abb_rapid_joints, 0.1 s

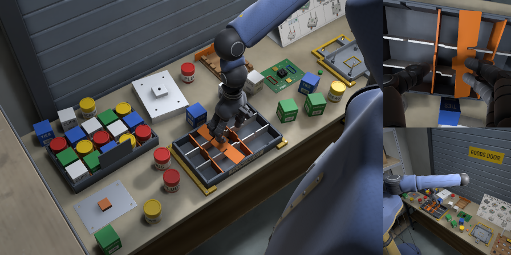R joints 86 65 -119 128 -66 -20 78, 481 -378 94, -1 -1 -100, 32 95 -1, 60, tips 0 -42 177, 15 40 178, -15 40 178. Torso joints 914. Base. Camera 125 452 1268, 32 -52 -79, -85 -52 0
MoveAbsJ [86.2,64.8,-118.7,128.1,-65.8,-20.5,78.0], vmax, fine, tool0;
g_MoveTo 59.6;
Set_thumb [0.0,-41.7,176.6];
Set_index [15.2,40.1,178.2];
Set_middle [-15.2,40.5,178.3];
Set_torso [913.7];
Set_base [0.0,0.0,0.0];

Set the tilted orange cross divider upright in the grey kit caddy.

MoveAbsJ [87.2,57.1,-118.8,126.9,-72.6,-18.7,84.0], vmax, fine, tool0;
Set_thumb [0.0,-41.6,176.5];
Set_index [15.2,40.8,178.1];
Set_middle [-15.2,40.7,178.3];
Set_torso [912.4];
